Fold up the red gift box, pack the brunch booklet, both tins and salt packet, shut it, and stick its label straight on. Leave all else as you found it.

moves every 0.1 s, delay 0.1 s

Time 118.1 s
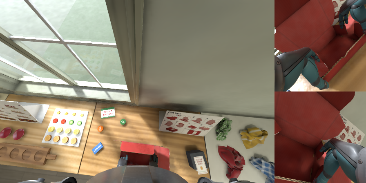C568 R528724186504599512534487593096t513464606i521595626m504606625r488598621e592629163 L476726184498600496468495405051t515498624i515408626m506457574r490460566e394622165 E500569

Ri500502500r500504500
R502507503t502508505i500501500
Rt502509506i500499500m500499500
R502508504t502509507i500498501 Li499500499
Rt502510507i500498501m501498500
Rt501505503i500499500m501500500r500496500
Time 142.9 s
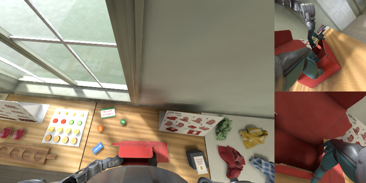C568 R526724189499600502524498597096t514491623i523622616m503604625r488597621e598629166 L466727193526594522404527496000t514460623i518441623m507455563r490457556e382613168 E500569

Rt501504502 L502504501500500501500t499489496i500507497
L503507502500500503500t499491497i500505498
Rt501503501i498476509m502500500 L503508502500500504500t499493498i500504499
L503510502500500505500t500494498
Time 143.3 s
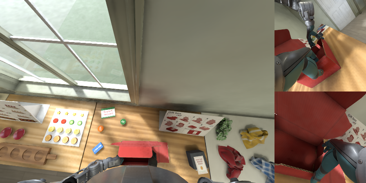C568 R526724189499600503524498597096t514493625i523622617m503604625r488597621e598629166 L466728193523595521403525496000t513460623i517441623m507455562r490457556e383614169 E500569

Rt501501500m501501500 L502512502500500505500t503493498i500501500
Rt501500500i498477509 L501514502500500506500t503493498
Rt501499500 L501516502500500507500i499500500
L500518502500500506500
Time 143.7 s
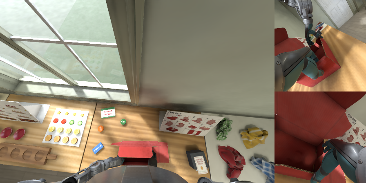C568 R526724189499600503524497597096t514493624i522622616m502604625r488597621e598629166 L467728193517596522402519496000t513462623i517441623m507455559r490457556e383614169 E500569

Rt501500500 Lt502493498i500499500
L499518501
Rt501503501 L499518501499500503500
hold
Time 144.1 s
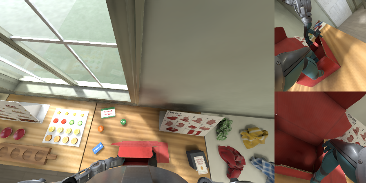C568 R526724189499600503524497597096t514491624i522621616m502604625r488597621e598629166 L467728193515596522401516496001t514463624i516439623m507455558r490457556e383614169 E500569

Rt501501500
Rm502501500 L498517501500500502500t503489497i501504499m500500506
Rt501502500 L499513501500500501500t504478492i502514495m500500507r500500501
L499509501500500500500t505469486i504523490
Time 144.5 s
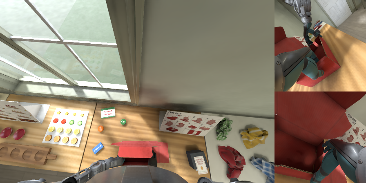C568 R526724189499600503524497597096t514492624i522622616m502604625r488597621e598629166 L467728193514597522401516496000t514463623i517440623m507455558r490457556e383614170 E500569

L501505502500500499500t505470485m499500505
Rt500500501 L502501502500500499500t505469485i504522490r500500499
L502501502
Lt505470485
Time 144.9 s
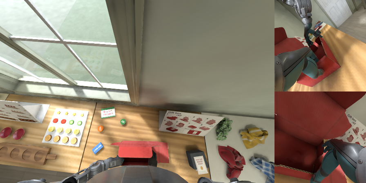C568 R526724190499600503524497597096t515491624i523621617m502604625r488597621e598629166 L466727193516596522402517496000t514460623i517442623m506455561r490457557e382614169 E500569

Li503523489m500500502
Rt500501500
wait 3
L502504501t505472486i503522490
L502506501499500501500t504474488i502519491
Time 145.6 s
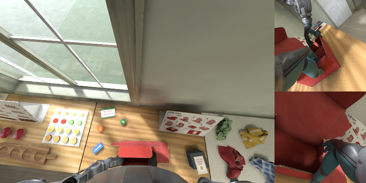C568 R526724190499600503524497597096t515491624i523621617m502604625r488597621e598629166 L466728193516596522402517496000t514460623i517442623m506455561r490457556e382614169 E500569

L502508501t504475489i503517492
L501510501500500501500t504477489i503516493
L501512501500500502500t504477490i503515494
L501514501t504478490i502514494
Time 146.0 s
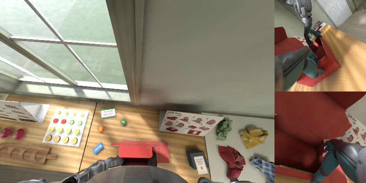C568 R526724189499600503524497597096t514491624i522621617m502604625r488597621e598629166 L467728193515596521402517496000t514461624i517442623m506454560r490457556e382614170 E500569

L501516501500500502500
L500518501500500503500t503478491
L500518501i501513495
Li501512495
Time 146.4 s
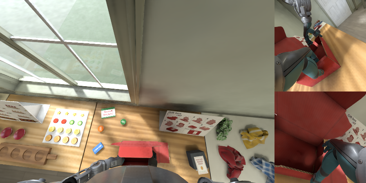C568 R526724189499600503524497597096t514491624i522621617m502604625r488597621e598629166 L467728193514597521401515496000t514462624i517443623m506455559r490457556e383615170 E500569

Lt504478491
hold
L499517501500500501500t503483494i502509497m500500502
L499509501500500498500t501494498i501503499m500500501
L499501501500500496500t500501500i500499500
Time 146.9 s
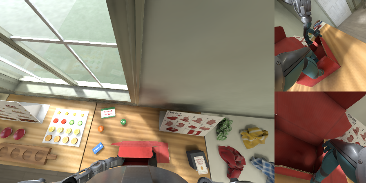C568 R526724189499600503524497597096t514491624i522621617m502604625r488597621e598629166 L467728193514597521401515496000t514462624i516443623m506455559r490457556e382615170 E500569

L500499501501500495500t500503500i499497500
L500498502501500494500t500504500i499497500
L500497501500500494500i500498500
L499497502500500495500t500504500i500499500m500500501r500500501
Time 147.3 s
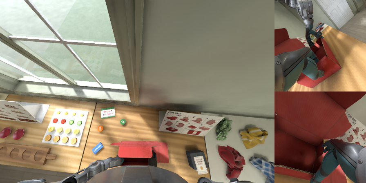C568 R526724189499600503524497597096t515491624i523621617m503604625r488597621e598629166 L467727193521595522403522496004t514466624i516438623m506455560r490457556e382614169 E500569

L499499501501500497500
L499500501
hold
hold
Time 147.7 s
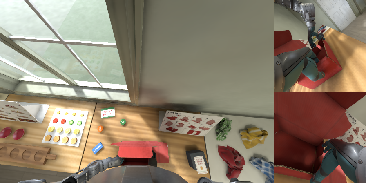C568 R526724190499600503524497597096t515491624i523621617m503604625r488597621e598629166 L467726193526594522404527496009t514470624i516436624m506455561r490457557e383613168 E500569

L499501501500500499500t501495500i499495501m500502513r500503509
hold
hold
L500501501500500499500t501500500
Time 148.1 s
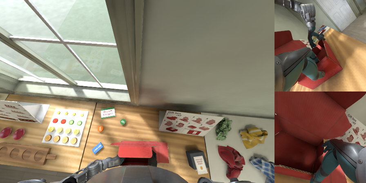C568 R526724190499600503524497597096t515491624i523621617m503604625r488597621e598629166 L467726193526594522404528496007t514467624i515431625m506457571r490460564e383613168 E500569

Lt502489496i502513497m500499500r500499499
Lt503476490i504524492m500499498r500500497
Lt504469485i505531488m500500497r500500497
Li504523491m500500497r500500497
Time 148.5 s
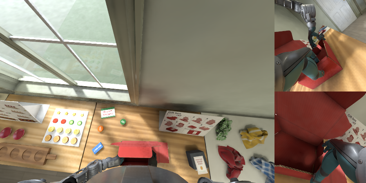C568 R526724190499600503524497597096t515491624i523621617m503604625r488597621e598629166 L467727193527594522404529496000t515461623i517441623m506456571r490460564e383614168 E500569

Lt504473487m500500497r500500497
Lt502474487i499520490m500500497r500500497
L502501500t500477490i492519491m500500497r500500497
L502504498t499479491i490516493m500500497r500499497
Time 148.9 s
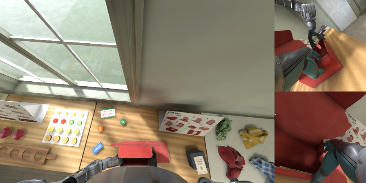C568 R526724190499600503524497597096t514491623i523621617m502604625r488597621e598629166 L467727194527594522404529496000t520460622i530443623m506456567r490460560e383614168 E500569

L503507499500500501500t500482492i493515493m500500497
L504509502500499502500t506484493i501512495m500499498r500499498
L503512501t504485494i501512495m500499498r500499499
L502515501500500503500t504485494i501511496r500499499
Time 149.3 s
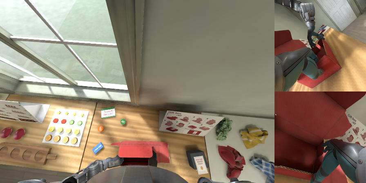C568 R526724190499600503524497597096t514491624i522622616m502604625r488597621e598629166 L467728192526594522404527495000t513460622i517442623m507455564r490459557e384614168 E500569

L502517501r500499499
L502517501500500503500t504486495i501510496r500499499
hold
Lt504486495i501509497
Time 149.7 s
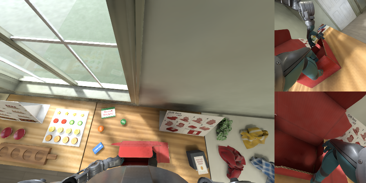C568 R526724190499600503524497597096t514491624i522622616m502604625r488597621e598629166 L467728192524595522403525495000t513460622i517442623m507453562r490457556e384614168 E500569

hold
Lt504487496i501508498
L501517501500500504500t504489497i501506498
L501517501500500506500i500505498
L501517502500501507500t503490497i500504498
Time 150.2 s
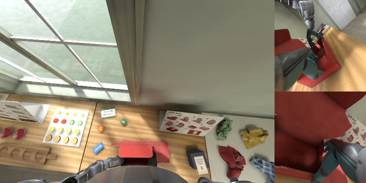C568 R526724190499600503524497597096t514491624i522622616m502604625r488597621e598629166 L467728193523595522403524494000t513461622i517442623m507453561r490457556e384614168 E500569

L500518501500501508500t503490497i500503499
L500518501500500507500t503490497
L500518501499500506500i500502499
L500518501499500506500t503490497
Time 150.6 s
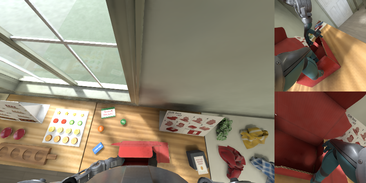C568 R526724190499600503524497597096t514491624i522622616m502604625r488597621e598629166 L467728193515597522401516495000t514462623i517443623m507455559r490457556e383615170 E500569

L499518501500500505500i500502500
L499518501500500504500t502491497i500501500
hold
hold
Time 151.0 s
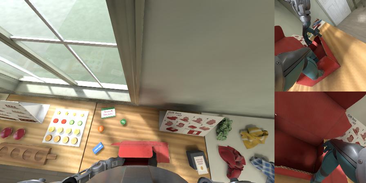C568 R526724190499600503524497597096t514491623i522622616m502604625r488597621e598629166 L468728193511597521401512495000t514463623i516442623m507455558r490457556e383615170 E500569

L498509501500500498500t502493498m500500503
L498501501500500494500t501497499m500500502
L499499501500500494500t500501500i500499500m500500499
L499498501501500495500t500503500i500499500m500500499
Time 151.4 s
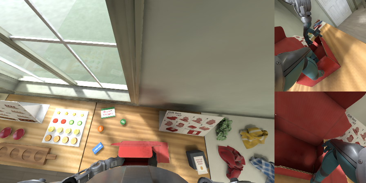C568 R526724190499600503524497597096t515491624i523621617m502604625r488597621e598629166 L467728193515597521401516495000t514463623i516441623m507455559r490457556e382614170 E500569

L499497501501500495500
L499498501500500495500
Lt500503500i500500499m500501501r500500501
Li500500499
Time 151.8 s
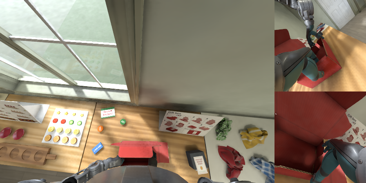C568 R526724190499600503524497597096t515491624i523621617m502604625r488597621e598629166 L467727193522595522403524495004t514466623i516439623m507455558r490457556e383613168 E500569

Li500501500
hold
Lt501498501i499493502m500501513r500503510
L500501501500500499500i499492502m500501515
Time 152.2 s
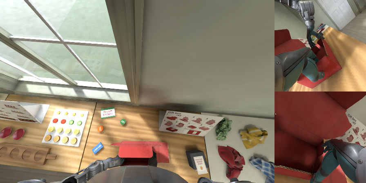C568 R526724190499600503524497597096t515491624i523621617m502604625r488597621e598629166 L467727193522595522403524495007t514468623i516437624m507456559r490457557e383613168 E500569

L500501501500500498500t501498501
L500501501500500498500t501497500r500500502
L501502501500500498500t501497501
L501503501500500498500t500497501
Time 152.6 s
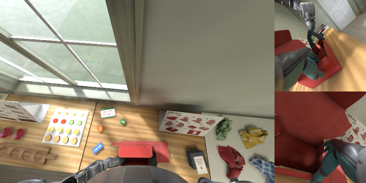C568 R526724190499600503524497597096t515491624i523621617m503604625r488597621e598629166 L467726193525594522404526495008t515466624i515429626m507457572r490460566e383613168 E500569

L501503501500500498500t501495498i501508498
Lt502483493i503520495m499499499r500500497
Lt504472486i505530489m500500497
Lt504469484i504527489m500500497r500500497
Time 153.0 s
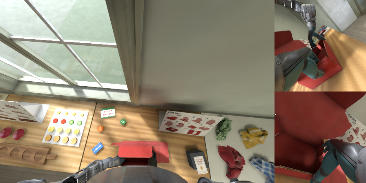C568 R526724190499600503524497597096t515491624i523621617m503604625r488597621e598629166 L467727193527594522404529495004t515465624i516435624m507457572r490460566e383614168 E500569

L502501501500500499500t504469484i502519491m500500497r500500497
Lt503471485m500500497r500500497
L503501500i496519491m500500497r500500497
Lt502472486m500500497r500499497
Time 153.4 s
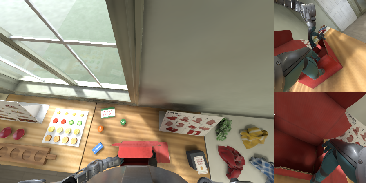C568 R526724190499600503524497597096t514491623i523622617m502604625r488597621e598629166 L467727193527594522404529495000t518460622i523442623m506456567r490460561e383614168 E500569

Li497520490m500500497
L503501500m500499498r500499498
L503503500
L503506502t505472486i502520491m500499499r500499498
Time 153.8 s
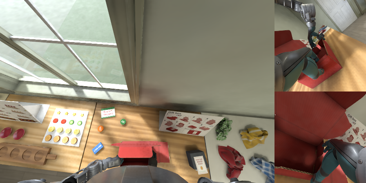C568 R526724190499600503524497597096t514491623i523622616m502604625r488597621e598629166 L467727192527594521404529495000t515460622i517442623m506456564r490459558e383614168 E500569

L503508502501499500500t506474487
L503511501t504474487i502522489r500499499
L503514499500499500500
L503517499e512511496
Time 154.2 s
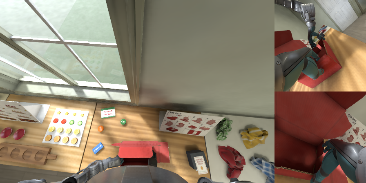C568 R526724190499600503524497597096t514491623i522622616m502604625r488597621e598629166 L467728193528593523405530495000t516459622i522442623m506454562r490458556e385614167 E500569

L503517500
hold
L503517500500500502500
hold
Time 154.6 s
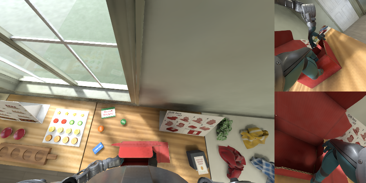C568 R526724190499600503524497597096t514491623i522622616m502604625r488597621e598629166 L467728192529593522405531494000t514459622i517442623m507453562r490458556e386615166 E500569

Lt505475488i503521490r500499500
Lt504480491i502517493
L503518501t504483493i502513495
L502519502t504484494i502511496
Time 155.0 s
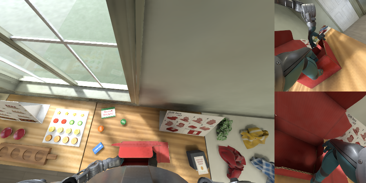C568 R526724190499600503524497597096t514491623i522622616m502604625r488597621e598629166 L467728192529593522405531494000t513460622i517442623m507453562r490457556e386615166 E500569

Lt504486495i501510496
Lt504487496i501509497
Li501508497
Lt504488496
Li501507497
Rt501502501 Lt504486495i501508497
Rt501512503i499472510m502497500 Lt505477490i503517492m500502502
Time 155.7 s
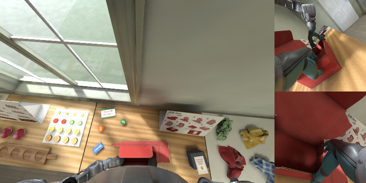C568 R526724190499600503524497597096t514491623i522622616m502604625r488597621e598629166 L467728192529593523405531494000t513461622i517442623m507453561r490457556e386615166 E500569

Rt501525504i499465511m502493501 Lt505473487i503522490
Rt502538503i498458511m501490501 Lt506473487m500502501
Rt502535502
R507512502
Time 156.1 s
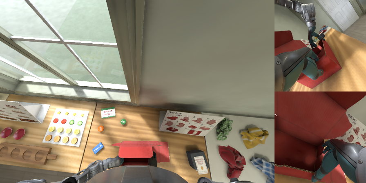C568 R525724189499600503523498597094t513500626i523621617m503597626r488597621e598629166 L467728192529593523405531494000t513460622i520443623m507453562r490457556e386615165 E500569

R508512505t503530500m501497500r500499500
Ri499459510
R508512507
hold
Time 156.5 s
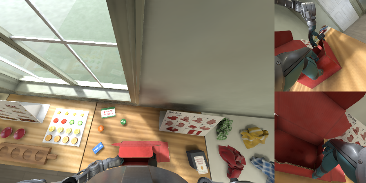C568 R525723188499600503523498597086t514505627i520618618m504593626r488597621e598629166 L467728192529593523405531494000t513460622i520443623m507453562r490457556e386615165 E500569

Rt502527499i500460508r500499500
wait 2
L502519501499500505500
L502519501499500509500
L503519501499501511500
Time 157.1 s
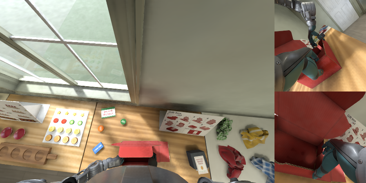C568 R525723188499600503523497597085t513504627i520617619m504593626r488596621e598629166 L467728192527593523405529494000t513460622i520443623m507453561r490457556e386614165 E500569

L503519501498501511500
L503519501498500510500
L502519501499500510500
hold
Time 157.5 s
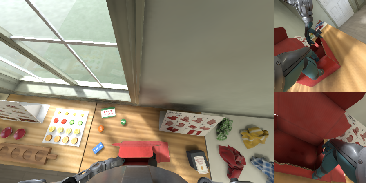C568 R525723188499600504523497597085t513504626i520616619m504593626r488596621e598629166 L468728192515597521402517493000t514460622i520443623m507455559r490457556e384614168 E500569

hold
L501519501
hold
Lt504479491i500517492m500500502
L501516501t501493498i499506498
L501513501t500501500i500499500m500500501
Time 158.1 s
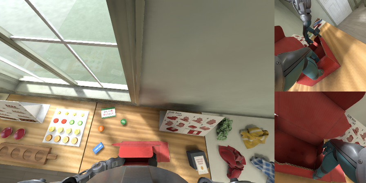C568 R525723188499600504523497597085t513504626i520616619m504593626r488596621e598629166 L468728192511597521401513494000t514461622i520443623m507455558r490457556e384614169 E500569

L501510501500500501500t500502500i501497501
L500506501500500500500
L499503500500500499500
L499501501500500498500t501502500i500499500m500501502r500501501
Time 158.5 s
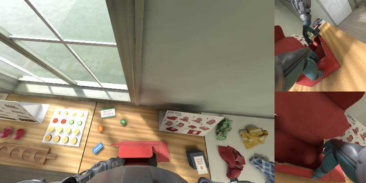C568 R526723188499600504524497597084t514505627i520616619m504593626r488596621e598629166 L468728192511597521401513493002t513465623i520441624m507455557r490457556e383614169 E500569

Rt501510496i501488499m500493499r500499500 L498498500501500497500i499501500m500501503
Rt502517492i501476495m500474497r500480500 L499497499501500497500i499502499r500500501
Rt501508495i500482497m500478498r500470500 L500498499500500498500t500501499
Rt500500499i500492499m500488499 Lt500500499i500503499
